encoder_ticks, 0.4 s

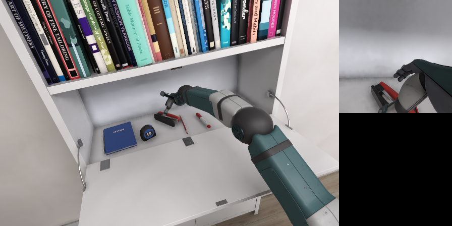R joints 80 49 55 23 48, 241 -793 60, 51 -31 -80, -44 -90 7, 76, tips 15 1 124, 21 92 126, 4 92 125. Torso joints 475. Camera 379 73 578, -15 -84 -53, -96 25 -13
2954,2603,2676,2309,2594,76,15,1,124,21,92,126,4,92,125,475

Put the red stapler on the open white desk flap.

2955,2606,2691,2291,2658,76,15,2,124,21,92,126,4,92,126,475
